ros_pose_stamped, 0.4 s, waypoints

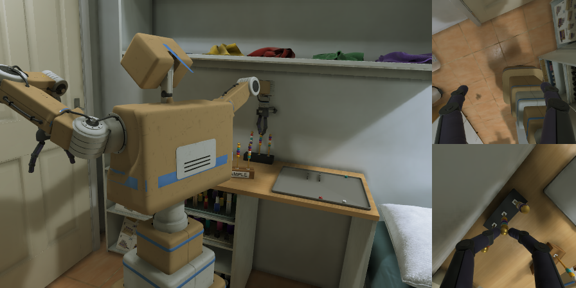R 93 -801 174, 0 0 -100, -83 56 0, 13, tips 0 -14 146, 0 15 146. L 409 217 136, 0 0 -100, 0 -100 0, 126, tips 0 75 146, 0 -74 147. Base. Camera -703 688 521, 58 -77 -25, -79 -61 5
right_pose: {position: {x: 0.0932, y: -0.8009, z: 0.1739}, orientation: {x: -0.471, y: 0.882, z: -0.002, w: 0.001}}
right_gripper: {position: 0.0127}
right_thumb: {thumb_x: 0.0000, thumb_y: -0.0144, thumb_z: 0.1459}
right_index: {index_x: 0.0000, index_y: 0.0149, index_z: 0.1464}
left_pose: {position: {x: 0.4089, y: 0.2166, z: 0.1365}, orientation: {x: -1.000, y: 0.000, z: 0.001, w: 0.000}}
left_gripper: {position: 0.1261}
left_thumb: {thumb_x: 0.0000, thumb_y: 0.0746, thumb_z: 0.1460}
left_index: {index_x: 0.0000, index_y: -0.0740, index_z: 0.1466}
base: {forward: 0.0000, left: 0.0000, turn_left: 0.000}

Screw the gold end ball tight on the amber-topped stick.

right_pose: {position: {x: 0.0934, y: -0.8013, z: 0.1732}, orientation: {x: -0.463, y: 0.886, z: -0.001, w: 0.001}}
right_gripper: {position: 0.0000}
right_thumb: {thumb_x: 0.0000, thumb_y: -0.0043, thumb_z: 0.1417}
right_index: {index_x: 0.0000, index_y: 0.0005, index_z: 0.1410}
left_pose: {position: {x: 0.4090, y: 0.2167, z: 0.1364}, orientation: {x: -1.000, y: 0.000, z: 0.001, w: 0.001}}
